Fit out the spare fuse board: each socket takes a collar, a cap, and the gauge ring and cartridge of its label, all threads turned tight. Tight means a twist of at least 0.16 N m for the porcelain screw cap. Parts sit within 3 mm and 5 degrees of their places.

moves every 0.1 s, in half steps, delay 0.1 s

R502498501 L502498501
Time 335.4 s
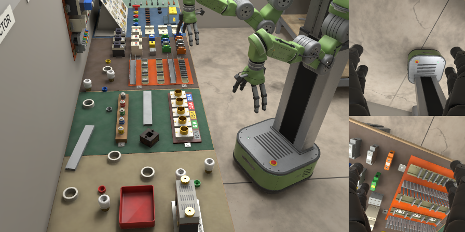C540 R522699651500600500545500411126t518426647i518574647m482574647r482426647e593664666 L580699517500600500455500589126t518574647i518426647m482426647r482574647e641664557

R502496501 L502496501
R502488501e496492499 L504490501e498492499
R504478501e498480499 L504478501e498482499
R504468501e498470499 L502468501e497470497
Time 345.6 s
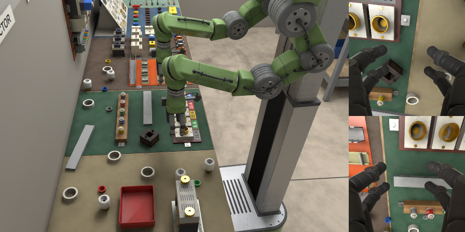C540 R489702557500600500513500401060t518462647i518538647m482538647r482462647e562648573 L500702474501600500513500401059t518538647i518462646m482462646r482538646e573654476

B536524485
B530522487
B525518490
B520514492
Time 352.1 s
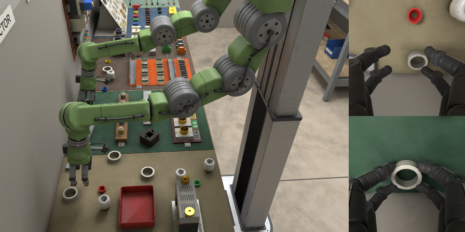C540 R409723541485599499508500400030t519477646i518523646m482522646r482476646e495644553 L424713423489599499508500400050t518533646i518467647m482467647r482533647e503643445

R548426508 L470524476499498508500
R575444512 L491518491
R597470517 L502504500
R607490518e593538515
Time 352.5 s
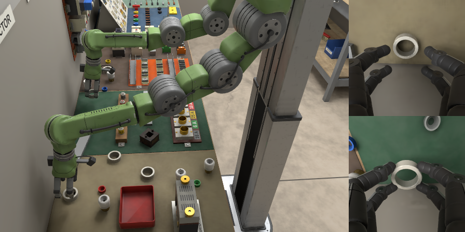C540 R421711543484599499508500400030t519477646i518523646m482522646r482476646e511648555 L417717418486599499508501400050t518533646i518467647m482467647r482533647e499641442

R607496518
R607502518
R605502518
R607502516
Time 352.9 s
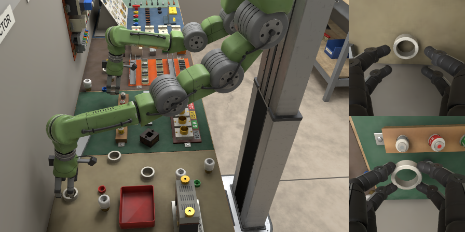C540 R443710547484599499508500400030t519477646i518523646m482522646r482476646e533654559 L418717418486599499508500400050t518533646i518467647m482467647r482533647e499641443

R607502516 L502498500
R609502516
R609500518
R607500518
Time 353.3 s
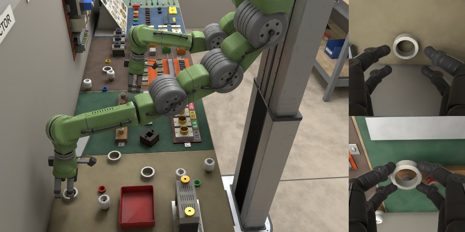C540 R466710550484599499508500400030t519477646i518523646m482522646r482476646e555654562 L418717418486599499508500400050t518533646i518467647m482467647r482533647e499641443

R607502516e597506513 Le498496500
R607502516
R607502516
R607502518
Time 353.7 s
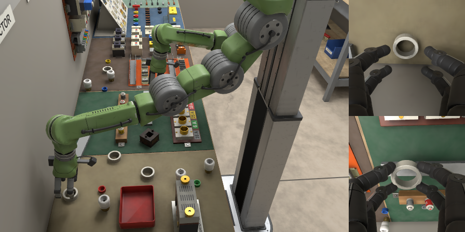C540 R488710554484599499508500400030t519477646i518523646m482522646r482476646e577653565 L418717418486599499508500400050t518533646i518467647m482467647r482533647e499641443

R603506516
R581510512
R555514510
R530510506
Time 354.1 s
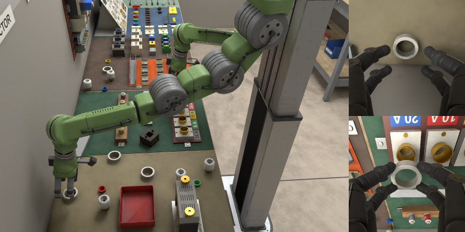C540 R507711556484599499508500400030t519477646i518523646m482522646r482476646e594653567 L418717418486599499508500400050t518533646i518467647m482467647r482533647e499641443

R510504503
hold
hold
R504506498e500510502 L504514502e500498500
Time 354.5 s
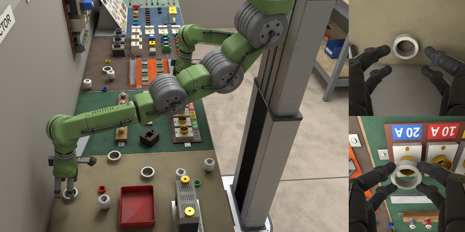C540 R509712557485599499508500400030t519477646i518523646m482522646r482476646e595653567 L418717418486599499508500400050t518533646i518467647m482467647r482533647e499641443

R506512496e500508502 L506530504e500508502
R506514498e500500502 L506536506e498512502
R504514500e500494500 L502530504t500498500i500503500m500503500r500497500e496506500
R502518500 L502522502t500492500i500509500m500509500r500491500e496500500
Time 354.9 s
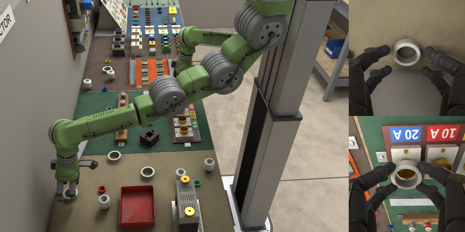C540 R510715556485599499508500400030t519477646i518523646m482522646r482476646e596654567 L418723419486599499508500400050t518533646i518467647m482467647r482533647e498642443

R500520500 L504516500t500488500i500512500m500512500r500488500e498498500
R502518500 Lt500495500i500504500m500504500r500496500
R504514502t500507497i500490497m500490497r500512496 L502500500t500497499i500506498m500506498r500494498
Rt500502499i500496499m500497499r500504499 Lt500493497i500512496m500512496r500489496
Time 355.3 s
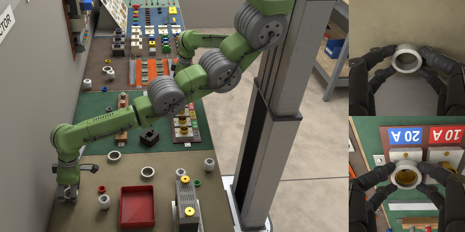C540 R510719556485599499508500400030t519477646i518523646m482522646r482476646e596655567 L418726419486599499508500400035t518526647i518475647m482475647r482525647e498642442

R502500500t500499500i500501500m500501500r500499500 Lt500489496i500517494m500517494r500484494
Rt500499500i500501500m500501500r500499500e498538498 Lt500492497i500513496m500513496r500488496
R502496500t500498500i500502500m500501500r500498500 L502494502t500494499i500509498m500509498r500492498
R502482500t500498500i500502500m500502500r500498500 L504476502
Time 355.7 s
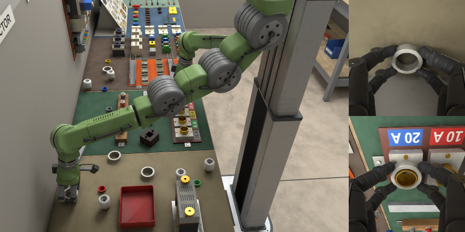C540 R510719556485599499508500400034t519475646i518525646m482524646r482475646e596655567 L418726419486599499508500400032t519525646i518477646m482477646r482523645e498642442

R498468502t500497500i500502500m500503500r500498500 L508456505
R474460502500502502500t500491500i500509500m500510500r500492500 L521434518
R444460502500506504500t500489500i500511500m500512500r500489500 L538424535t500493498i500510497m500510497r500490497
R418474502500508504500i500510500 L558444556t500492498i500512497m500512497r500489497
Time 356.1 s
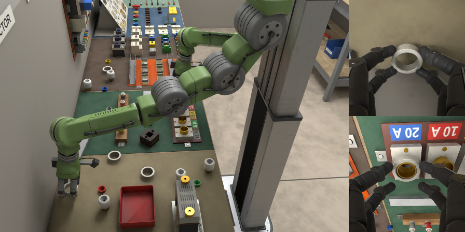C540 R506713556484599499507500400045t519468646i518530646m482530646r482470646e591655566 L421716421485599499509500400032t519525646i518477646m482477646r482523646e505645446

R402488503502508504500 L573474572500502500500t500490497i500514496m500513496r500487496
R394496502502508504500 L581494576i500514495m500514496r500486496
R393498504502508506500t500500501m500501501 L582498578500500498500
R397498514502508506500 L582500578t499490497
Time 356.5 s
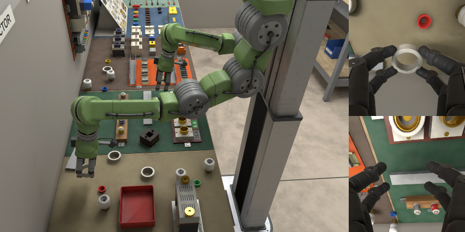C540 R484710557482598501501501400059t519462646i518537646m482537646r482462646e569661563 L436710436484599499508500400031t519524646i518477646m482477646r482523646e523654455

R398498527500508506500 L582500578
R403498539499506508500 L582500578
R410500552501506508500 L584502578
R417500562502508506500 L584502578
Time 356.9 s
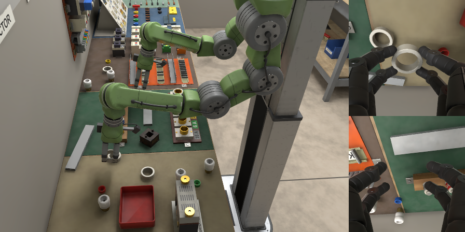C540 R462710563478598502496501400059t519462647i518537646m482538647r482462646e550663562 L453710452484599498508500400031t519524646i518477646m482478646r482523646e541659462

R422500573502508506500 L582502578
R428498579501508508500 L582502578
R434500583501508508500 L583502576
R436500586502506506500 L585500576
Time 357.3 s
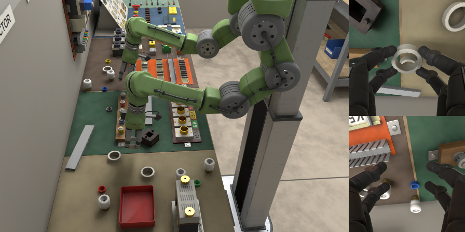C540 R445710579474597504490501401059t519462647i518537646m482538647r482462646e535663565 L471710469485599498508499400031t519524646i518477646m482478646r482523646e558661464

R438500586502506506500 L584500578
R438500586502508506500 L582502578
R440500586502508506500 L583502576
R440504586501508508500 L585502576
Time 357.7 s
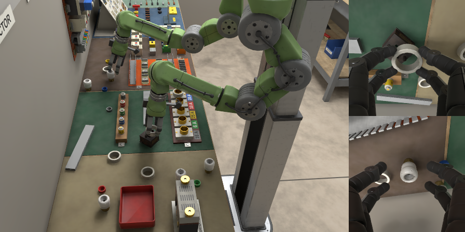C540 R431710597472596505485501401059t519462647i518537646m482538647r482462646e520659573 L488710485485599498508499400031t519524646i518477646m482478646r482523646e570661460

R442510582501508508500 L585504576
R458522559502508506500 L583504576e510494469
R475530536502506506500 L581504572
R493522516502504506500 L566510557
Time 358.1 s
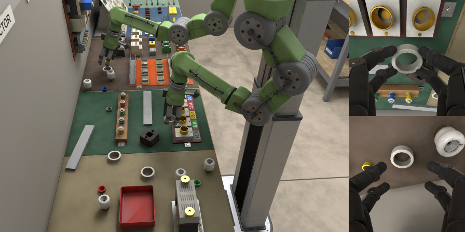C540 R419713612469595507479500402059t519462647i518537646m482538647r482462646e511655579 L505710502485599498508499400031t519524646i518477646m482478646r482523646e573660453

L547514540
Re500534498 L527510520
L510504507
Re496530502 Lt500491497i500511497m500510497r500489497
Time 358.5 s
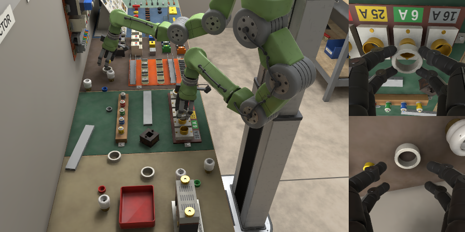C540 R419715613467594507478500402059t519462647i518537646m482538647r482462646e511656579 L513712509485599498508499400031t519524646i518477646m482478646r482523646e571661452

Re496530502 Lt500493498i500508498m500508498r500492498
hold
hold
hold
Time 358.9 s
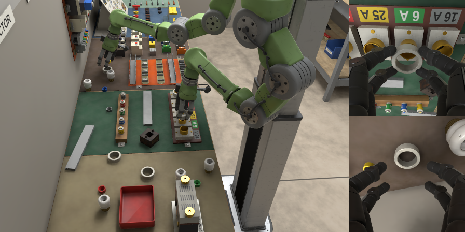C540 R419715613466594507478500402059t519462647i518537646m482538647r482462646e511656579 L513712509485599499508500400032t519524646i518477646m482477646r482523646e571661452

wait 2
R496514498 L504506496
R492530497 L506510494
R490534499 L506512494
R492530501t499503500i500498501m500497500r500503501 L504514498
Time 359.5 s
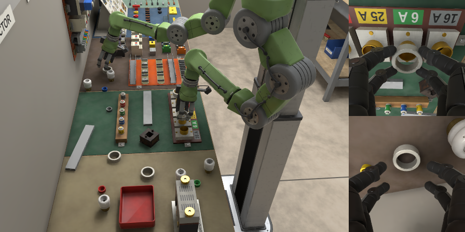C540 R417720613467594507478500402059t519462647i518537646m482538647r482462646e510656580 L514714509485599499508500400032t519524646i518477646m482477646r482523646e572662451

R494522500t499505500i500495501m500495500r500505501 L502518498
R498514500i500495500r500505500 L502520498
R500506500t500505500i500495500m500495500r500505500 L502518500
Rt500505500i500495500m500494500r500506500 L504514498t499495498i501507498m501507498r501494498
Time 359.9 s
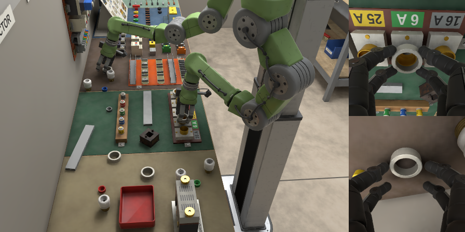C540 R416725614467594507478500402050t518467647i518533647m482534647r482467647e508656580 L514718509485599499508500400032t519524646i518477646m482477646r482523646e572663451

R502498498t500502500i500498500m500498500r500502500 L502506498t500498500i500502500m500502500r500498500
Rt500505499i500492499m500492499r500507499 Lt500501500i500499500m500499500r500501500
Rt500509498i500486497m500487497r500512497 Lt500501500i500499500m500499500r500501500
R502494498500498500500t500513496i500482495m500483495r500517495 L502496498t500502500i500498500m500498500r500502500
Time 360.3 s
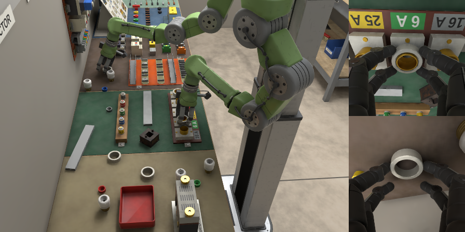C540 R416725614466594507478500402044t518470647i518530647m482527647r482472646e508656580 L514719509485599499508500400034t519526646i518475647m482476647r482524646e572663450

R502476498500488496500t500511497i500485496m500489497r500511497 L502482498t500502500i500498500m500498500r500502500
R504456496502476494500i500486497m500496499r500504499 L500468496t500499500i500501500m500501500r500499500
R513434481502470494500t500508499i500489498m500504502r500496502 L485454481500504500500i500501500r500499500
R529426458500470494500t500506499i500492498m500507502r500494502 L469448462500506498500m500501500
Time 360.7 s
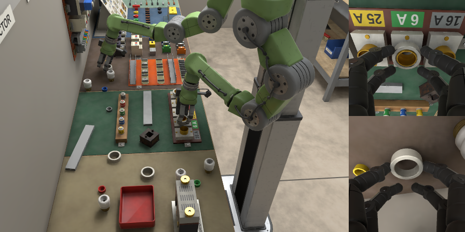C540 R416719613468595505490501401042t518471646i518529647m482515643r482485643e508655580 L513715508485599499508500400036t519527646i518474647m482475647r482525646e573662451

R545442433500470494500t500505499i500493499m500507502r500493502 L450462440498506496500i500499500m500499500r500501500
R556472416500468494500t500505499i500494499m500506501r500494501 L437484425498506496500i500499500
R561492408500468494500t500504499i500495499m500505501r500495501 L430496417498508496500
R561498408498468494500i500495499 L428500416498508498500
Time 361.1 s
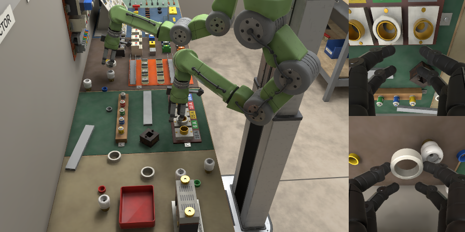C540 R426709598471596499513502401043t518471647i518530647m482522645r482477645e518658573 L502708495489599500503500400036t519526646i518474647m482474647r482525646e573659457

R561500406498468496500t500503500i500496499m500503501r500497501 L426500418498508498500
R561500406498468496500 L426500418498506498500
R563500406498468496500 L428500418498506498500
R563500406498468496500 L428500418498508498500
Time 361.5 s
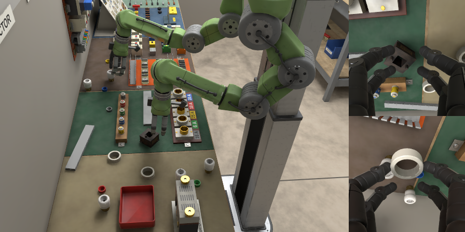C540 R439709579475597493535502406044t518470647i518531647m482526646r482474646e531661566 L486708477491600500497500400036t519526646i518474647m482474647r482526646e564659463

R563502406496468498500e529506486 L428498418498508498500e431488505
R563502408496468498500 L428498418498506498500
R571500411496468500500m500501500r500499500 L428500418498506498500
R578500418496468500500 L428500418498508498500
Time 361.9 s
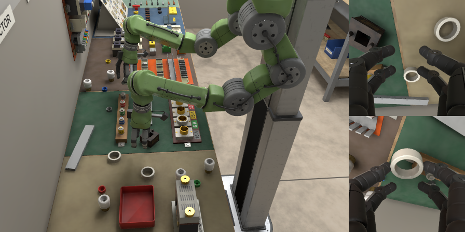C540 R452709559479597486556500417044t518471647i518531647m482526646r482474646e543663562 L470708460494600501492500400036t519526646i518474647m482474647r482526646e548657462

R586500428496468498500i500496500 L428498420498508500500
R593502439496468498500 L428498420498508500500
R600500451496468500500t500503499 L428498418498508498500
R605500462496468502500i500496499 L428500420498506498500
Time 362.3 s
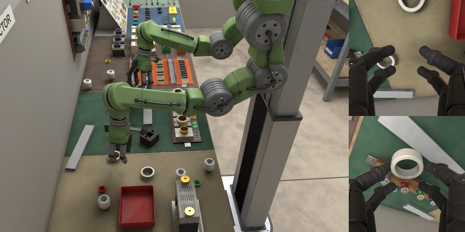C540 R470709545483596480574499432044t518471647i518531647m482526646r482473646e560663562 L455709442496600501486500401036t519526646i518474647m482474647r482526646e530653456

R608502472494470502500 L429512425498506498500
R612502480494470502500 L435524431498508498500
R611502484494468502500i500495499m500499500r500501500 L455536453498508498500
R607504486494468502500t500504500i500493499m500498500r500502500 L478540476498506500500
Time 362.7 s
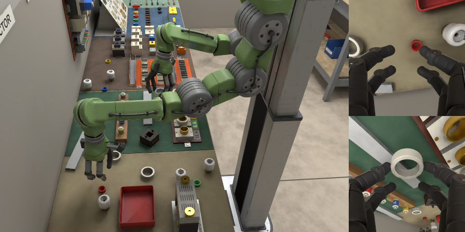C540 R493709539486595473587499450044t518471647i518531647m482527646r482473646e581659565 L441712426500600501481501402036t519526646i518474647m482474647r482526646e514648448

R587510490496468502500t500504499m500497499r500503499 L494528496498504502500
R563514495496472504500r500502500
R532510496496482502500i500495499m500500499r500501500
Rt500503499m500501500r500499500 L500500502500500500500
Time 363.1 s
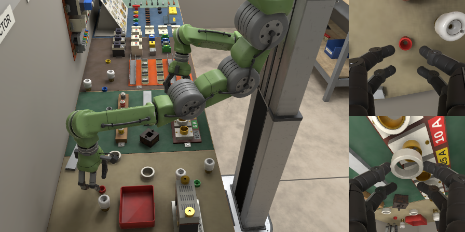C540 R509711537489594468595501470044t518471647i518530647m482524646r482476646e592656566 L439717425500600500478500402036t519526646i518474647m482474647r482526646e513649448

Rr500498500e494546496
Ri500496499m500502500
Ri500495499m500501500e498544498
Rt500505499i500493499m500498500r500502500
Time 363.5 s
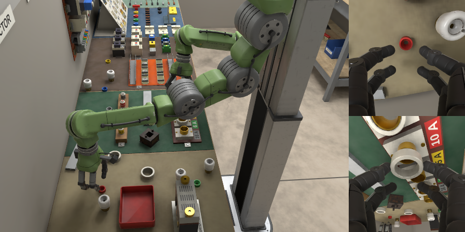C540 R509711537490594467596500471044t518470647i518531647m482525646r482474646e592656566 L439718425500600500478500402036t519526646i518474647m482474647r482526646e512648448

R506500504t500507499i500490498m500495499r500506499 L504496502
Rt500508499i500489498m500494499r500507499
Rt500507499i500490498m500497500r500504499
Rt500505499i500492498m500500501r500499500
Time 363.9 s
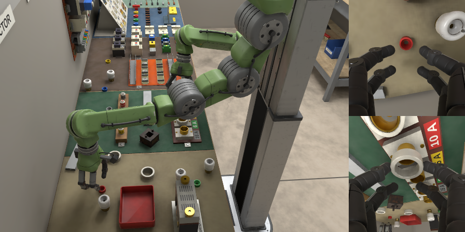C540 R510711537490594467596500471043t518471647i518530647m482521645r482479645e592656566 L439717425500600500478500402036t519526646i518474647m482474647r482526646e512648448

Rt500504499i500493499m500503501r500497501
Ri500494499m500503501r500496501
R502502502t500503499i500495499m500504500r500496501 L502508502
R502508502i500496499 L500522502
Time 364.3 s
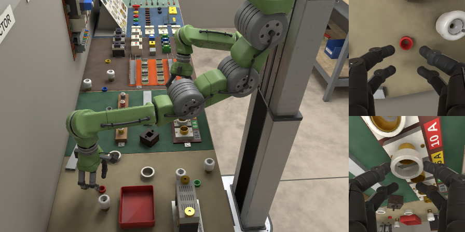C540 R510711537490594467596500471043t518471647i518530647m482523646r482477646e592656566 L439718425500600500478500402036t519526646i518474647m482474647r482526646e512649448

R502512500e500512500 L500532504t500499500i500502500m500502500r500499500e496502500
R502514500r500498500e500508502 L500534504t500495499i500508498m500508498r500493498e496508500
R500514500 L502530502t500496500i500505500m500505500r500496500
R502518500i500495499r500500499 L502520500t500496500i500504500m500504500r500496500
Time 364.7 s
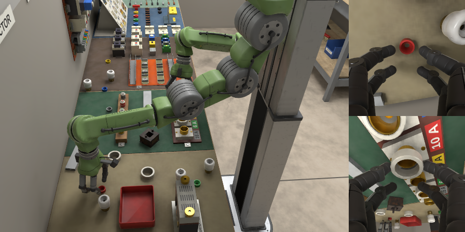C540 R510714537490594467596500471044t518471647i518531647m482526646r482474646e592658566 L439725425500600500478500402029t519523646i518478646m482478646r482523645e511650448

R502520500t500504499i500493499m500498500r500502500 L502510500t500497501i500503501m500503501r500498501
R502516502t500505499i500491499m500497500r500504500 Lt500496501r500497501
R502510502t500503500i500496500m500499500r500501500 Lt499500500i500501500m500501500r500499500
Rt500499500i500501500m500501500r500498500 Lt500496498i500507497m500507498r500493498
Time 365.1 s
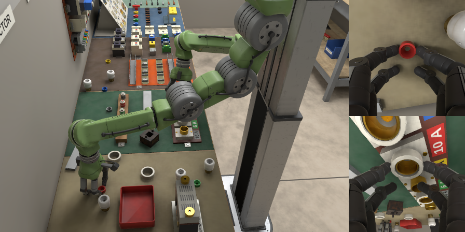C540 R509718537490594467596500471043t518471647i518530647m482524646r482476646e592658566 L439727425500600500478500402023t519519647i518481647m482481647r482520647e511651448

Rm500503500r500496500 L502490502t500492496i500514494m500512495r500488495
Rt500498500i500502500m500504500r500496500 L502472502500496500500t500489496i500516494m500515494r500486495
R502492500t500498500i500502500m500504500r500496500 L507448511500494500500
R502482500t500497500i500503500m500504500r500496500 L516428525500494500500t500489496i500515495m500506498r500494498
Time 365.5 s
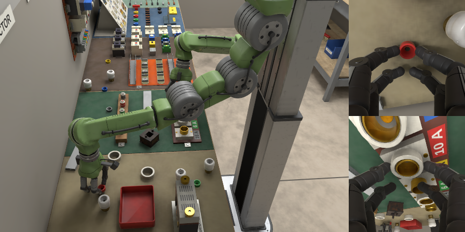C540 R509718537490594467596500471047t518469647i518532647m482527646r482473646e592658566 L439723426500600500480500402020t518519646i518483645m482493642r482508642e513650448

R500472502502508498500t500505500i500494500m500499501r500502501 L531432548500494500500i500515495
R494466504504522496500i500494500 L543456571500494500500
R473466510509530493500i500494499 L552480586500494498500
R449476516509534493500t500504499i500495499m500495499r500505499 L556492590500494498500
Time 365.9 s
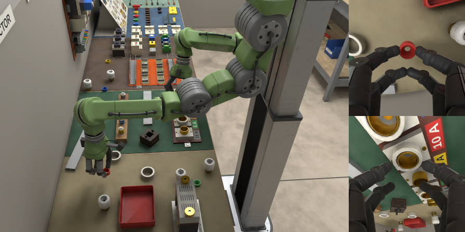C540 R508712538489595471592499461040t518473647i518529647m482527647r482473647e589657567 L446711437499600500484500401020t519518646i518483646m482494642r482507642e523652455

R430486519509536493500t500501500i500498500m500499500r500501500 L553500592500494498500t500490497i500514495m500502499r500498499
R424494521508536495500i500499500 L553502592m500501500r500498500
R424498522510536495500 L555500592502496498500i500513496
R426498523510536497500r500499500 L557500592502494498500t500491497i500512496r500499500
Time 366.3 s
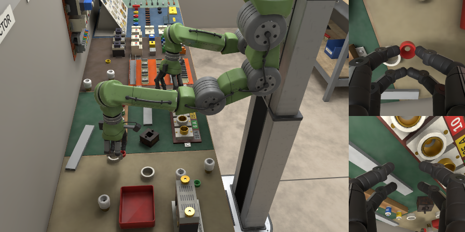C540 R493710542488597480579497439036t518474647i518526647m482525647r482475647e574660564 L457711457499600499488499401020t519518646i518483646m482494642r482508642e535656462

R428498525508536499500 L558500590500494500500t500492497i500511496m500499500r500501500
R430498529508536499500 L558500590500494500500t500494498i500510497m500498501r500503501
R431498533508536501500 L555500592502494498500t500495498i499508497m500496501r500504501
R435498539508536501500 L553500592502494498500i499508498
